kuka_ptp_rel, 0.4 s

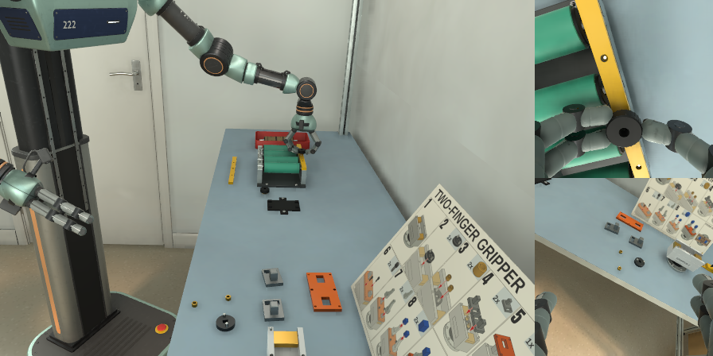R joints -50 67 117 32 1 74, 387 -327 1003, 71 42 -56, 68 -60 41, 126, tips 0 -75 146, 12 74 147, -12 74 147. L joints 26 33 45 30 -78 165, 489 543 877, 0 0 -100, 99 14 0, 24, tips 0 23 130, 12 -18 132, -12 -18 131. Torso joints 884. Base. Camera 989 -798 1406, -39 83 -41, 90 44 3

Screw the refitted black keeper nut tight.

R: PTP_REL {A1 -0.01, A2 0.03, A3 -0.02, A4 0.07, A5 0.04, A6 -0.04}
L: PTP_REL {A1 -0.03, A2 -0.03, A3 -0.01, A4 0.00, A5 0.27, A6 -40.37}
L: GRIP(6.5)
L: SET_thumb({thumb_x 0.0, thumb_y -8.3, thumb_z -3.8})
L: SET_index({index_x 0.0, index_y 4.3, index_z -2.9})
L: SET_middle({middle_x 0.0, middle_y 3.9, middle_z -2.1})
